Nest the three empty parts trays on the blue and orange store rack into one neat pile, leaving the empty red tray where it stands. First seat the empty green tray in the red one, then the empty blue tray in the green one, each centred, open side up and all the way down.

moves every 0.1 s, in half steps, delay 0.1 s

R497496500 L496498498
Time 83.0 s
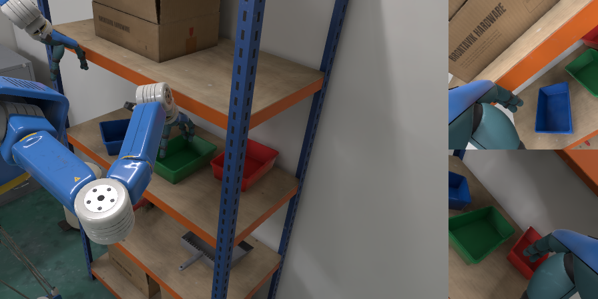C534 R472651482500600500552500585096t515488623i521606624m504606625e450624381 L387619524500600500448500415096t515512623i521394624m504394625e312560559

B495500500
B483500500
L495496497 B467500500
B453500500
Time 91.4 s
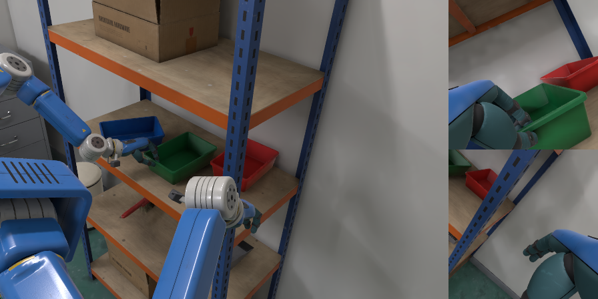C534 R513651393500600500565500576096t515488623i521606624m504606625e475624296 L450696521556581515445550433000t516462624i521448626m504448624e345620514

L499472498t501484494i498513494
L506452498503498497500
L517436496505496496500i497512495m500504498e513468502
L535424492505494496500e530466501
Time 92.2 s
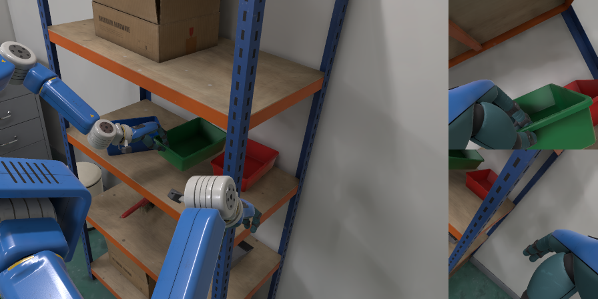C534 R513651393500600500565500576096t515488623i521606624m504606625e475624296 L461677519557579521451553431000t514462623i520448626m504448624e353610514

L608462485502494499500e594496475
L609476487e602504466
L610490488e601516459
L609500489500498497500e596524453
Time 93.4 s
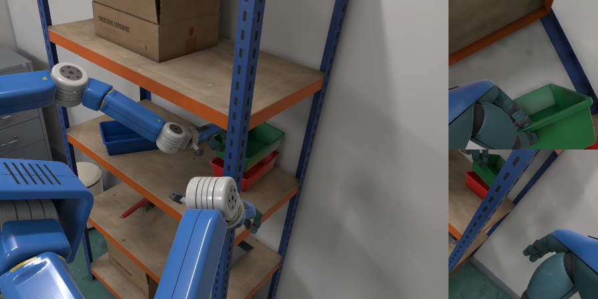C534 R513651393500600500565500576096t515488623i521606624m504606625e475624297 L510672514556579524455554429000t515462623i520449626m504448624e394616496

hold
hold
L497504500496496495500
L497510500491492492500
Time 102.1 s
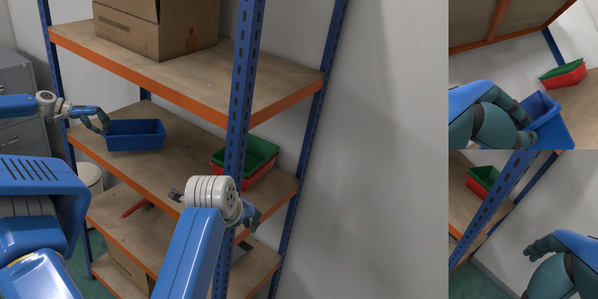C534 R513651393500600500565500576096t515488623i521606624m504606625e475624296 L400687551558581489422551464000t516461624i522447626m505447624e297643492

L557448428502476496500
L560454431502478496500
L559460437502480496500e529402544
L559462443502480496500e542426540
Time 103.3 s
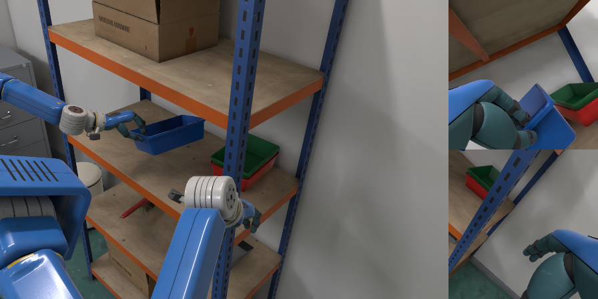C534 R513651393500600500565500576096t515488623i521606624m504606625e475624296 L444668514559579515444554438000t516461623i522447626m504447625e323623511

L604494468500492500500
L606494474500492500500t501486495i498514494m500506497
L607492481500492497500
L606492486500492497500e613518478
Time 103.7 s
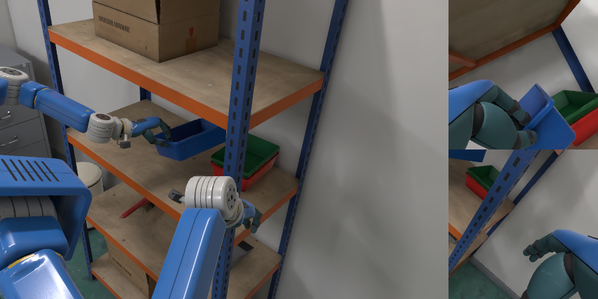C534 R513651393500600500565500576096t515488623i521606624m504606625e475624296 L466667507558580518447554434000t516461623i522448626m504447625e347630512

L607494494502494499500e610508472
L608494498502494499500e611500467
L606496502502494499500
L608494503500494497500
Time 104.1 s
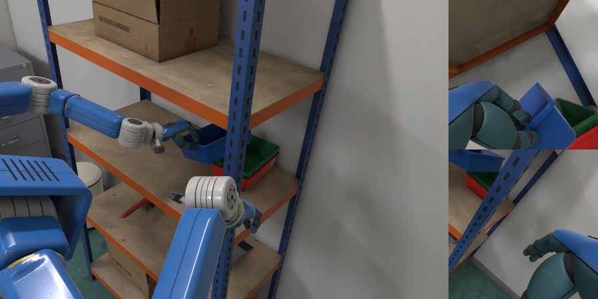C534 R513651393500600500565500576096t515488623i521606624m504606625e475624296 L488667505557579521450554432000t516461624i523448626m504448625e369632506

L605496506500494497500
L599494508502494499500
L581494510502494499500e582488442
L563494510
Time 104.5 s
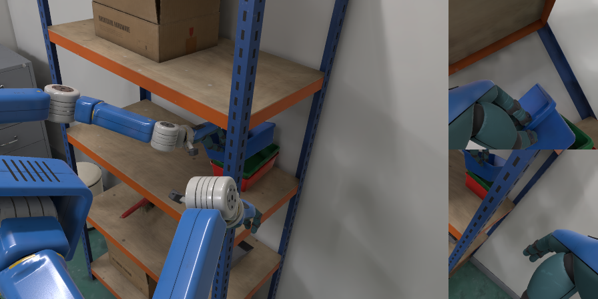C534 R513651393500600500565500576096t515488623i521606624m504606625e475624296 L510667506556579524453554430000t516461624i523448626m504448625e389632496

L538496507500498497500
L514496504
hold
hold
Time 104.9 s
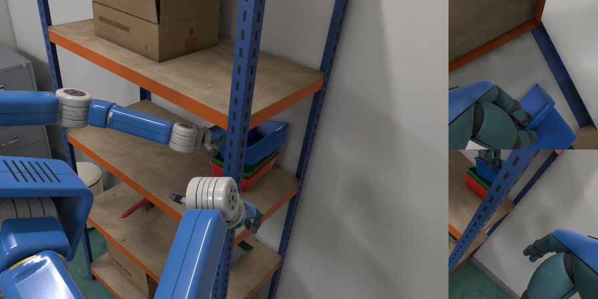C534 R514652392500600500565500576096t515488623i521606624m504606625e475624296 L520667507556579525455554429000t516461624i523448626m504448625e398630488

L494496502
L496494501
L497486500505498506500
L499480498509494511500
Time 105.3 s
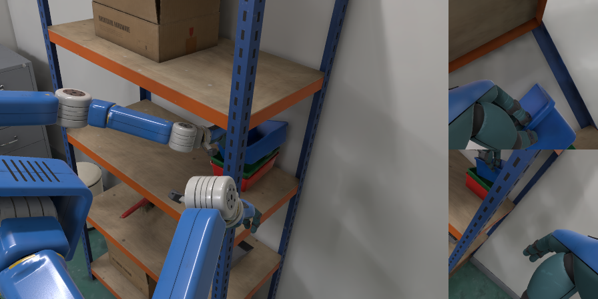C534 R513651393500600500565500576096t515488623i521606624m504606625e475624296 L520666508556579525455554429000t516461624i523448626m504448625e398631488

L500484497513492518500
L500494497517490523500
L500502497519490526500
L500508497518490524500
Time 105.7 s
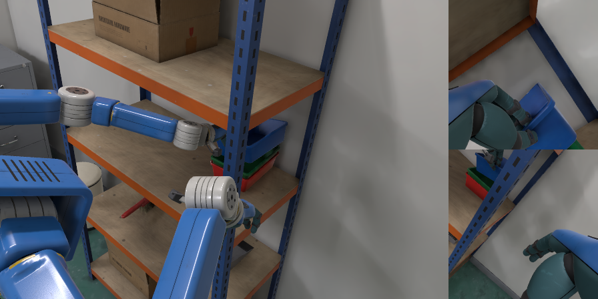C534 R513651393500600500565500576096t515488623i521606624m504606625e475624296 L520665508545583533452554431000t516461624i523448626m504447625e402627485

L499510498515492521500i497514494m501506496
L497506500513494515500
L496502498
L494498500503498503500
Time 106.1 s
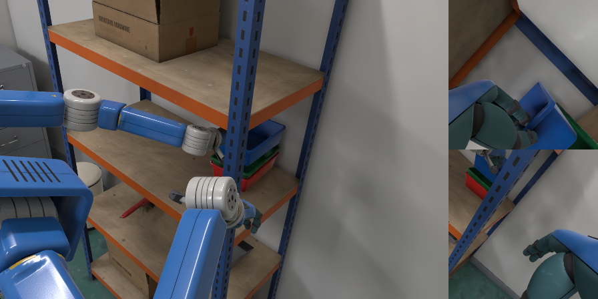C534 R513652392500600500565500576096t515488623i521606624m504606625e475624296 L520667508531584544448554434000t516461624i523448626m505447625e408626478

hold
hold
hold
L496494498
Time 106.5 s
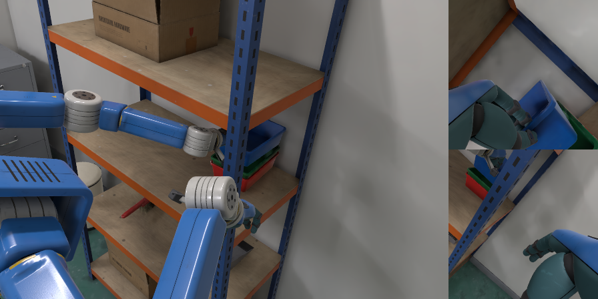C534 R513651393500600500565500576096t515488623i521606624m504606625e475624296 L520668508529584545448554434000t516461624i523449626m505447625e409626477

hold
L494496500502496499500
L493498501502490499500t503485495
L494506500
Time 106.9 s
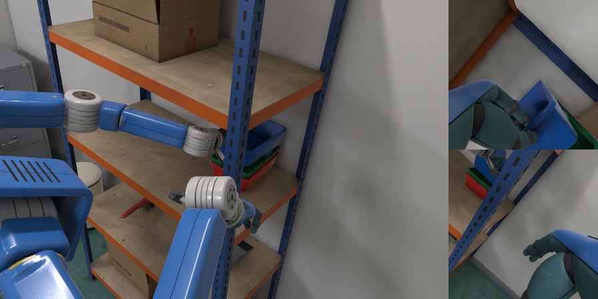C534 R513651393500600500565500576096t515488623i521606624m504606625e475624296 L520667508529584546448554433000t516461624i523449626m505447625e409626476

L496516498
L494532500e506512482
L496544501e512512474
L496548501e515510469
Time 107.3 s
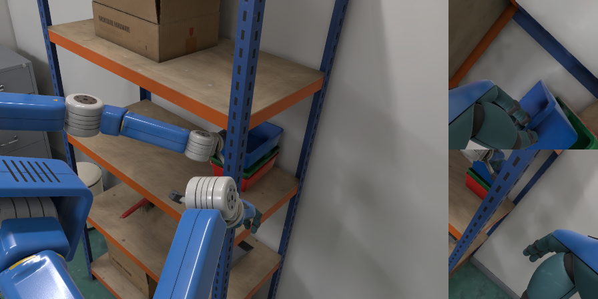C534 R513651392500600500565500576096t515488623i521606624m504606625e475624296 L519671508527584547451554432000t516461624i523449626m505447625e411627473

L498544501
L497534500
L497526500
L496516501
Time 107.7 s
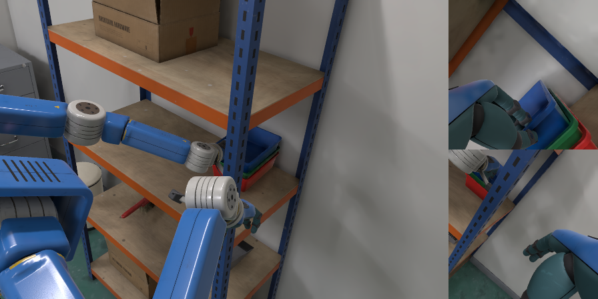C534 R513651393500600500565500576096t515488623i521606624m504606625e475624296 L520681509527584547451554432000t517461624i523449626m505447625e413630468

L496508501
hold
L494498500
hold
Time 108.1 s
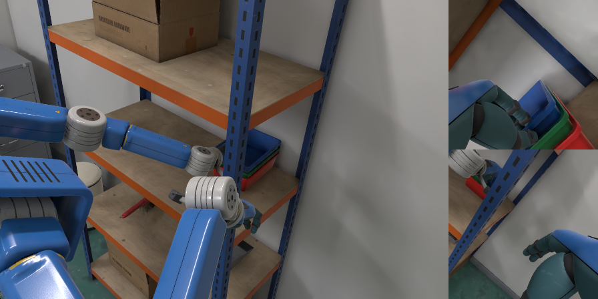C534 R513651393500600500565500576096t515488623i521606624m504606625e475624296 L520684509527584547451554432000t517461624i523448626m505447625e414632464

hold
Lt502489496i497511495m500506497
L494494500t501496499i499504499m500502499
L494490500t500501500i501499500m500499500
L494488500t500503500i501497500m500497500
L493486498t500505500i501493501m500495500
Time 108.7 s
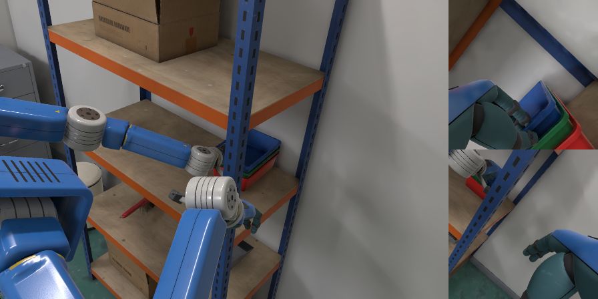C534 R513651393500600500565500576096t515488623i521606624m504606625e475624296 L520684509527584547451554432002t516463624i523447626m505446625e413632465

L492484496t500518500i500480499m500484500
L486472493499500498500t500530499i500469499m500473500
L480462488t499531499i499475499m499471500
L460450489t499518499i499482499
